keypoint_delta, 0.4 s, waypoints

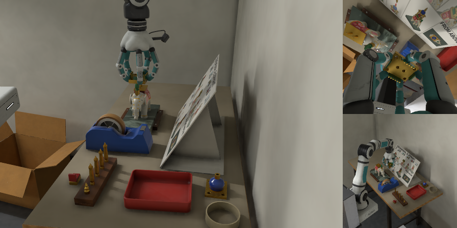R -103 312 986, 0 100 0, -44 0 -90, 64, tips 0 -40 147, 33 -11 146, 26 34 146, -22 30 146, -35 -11 146. Camera 547, 1 41 91, 100 -1 0

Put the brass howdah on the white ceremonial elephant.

R491503624491499488506500514t500513496i489503495m489486495r510493496l511499497
